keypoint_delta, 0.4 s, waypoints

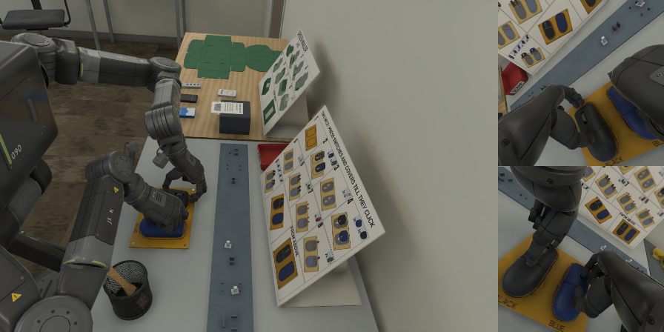R -162 660 530, -10 99 10, 100 9 3, 11, tips 17 28 106, 18 65 107, 6 43 74, -10 40 66, -21 39 60. L -140 653 630, -36 93 0, -93 -36 -2, 60, tips 15 -9 124, 24 -84 126, 6 -84 125, -10 -40 66, -22 -39 59. Base. Camera 1493, 5 65 76, 100 -7 0

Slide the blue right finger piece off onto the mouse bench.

R500502500506500500492499499t500505500i500496501m500500500r500500501l500500500 L500500500496499500504502500t500500500i500500500m500500500r500500500l500500500 B500500500
